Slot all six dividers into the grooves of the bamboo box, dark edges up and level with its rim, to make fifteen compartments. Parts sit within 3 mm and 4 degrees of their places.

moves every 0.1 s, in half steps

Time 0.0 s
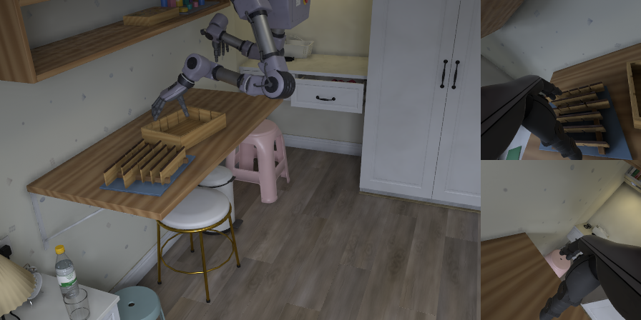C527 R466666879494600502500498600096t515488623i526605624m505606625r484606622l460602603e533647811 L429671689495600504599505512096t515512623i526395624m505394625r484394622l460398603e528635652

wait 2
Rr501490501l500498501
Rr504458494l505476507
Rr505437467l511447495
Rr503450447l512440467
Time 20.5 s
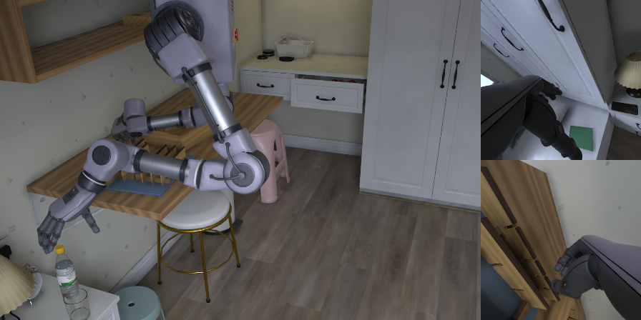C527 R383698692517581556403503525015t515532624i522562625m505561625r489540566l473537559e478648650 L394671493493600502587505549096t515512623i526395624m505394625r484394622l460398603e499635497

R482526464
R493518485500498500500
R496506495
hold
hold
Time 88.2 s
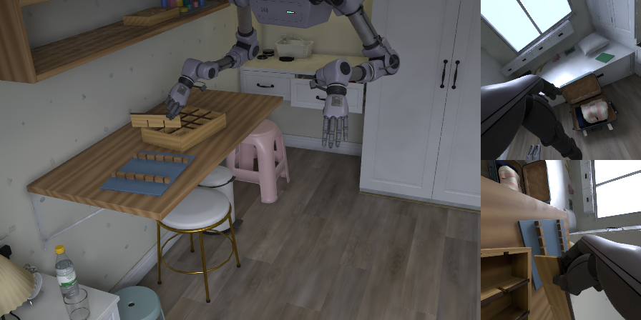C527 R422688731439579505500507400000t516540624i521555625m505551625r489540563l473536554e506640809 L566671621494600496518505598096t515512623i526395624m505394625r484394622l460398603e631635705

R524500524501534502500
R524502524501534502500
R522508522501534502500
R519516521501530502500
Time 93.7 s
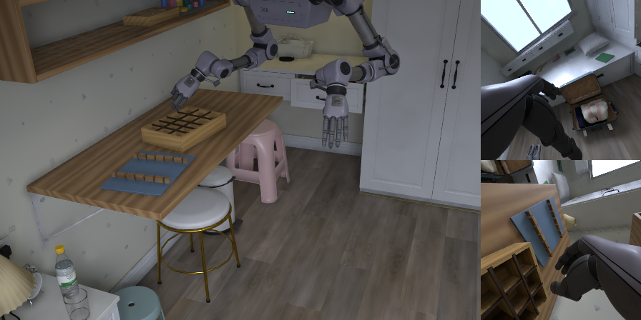C527 R430680740444578527464506407022t515528625i522565625m505565625r489540566l473537559e525639802 L566671621494600496518505598096t515512623i526395624m505394625r484394622l460398603e631635705

done
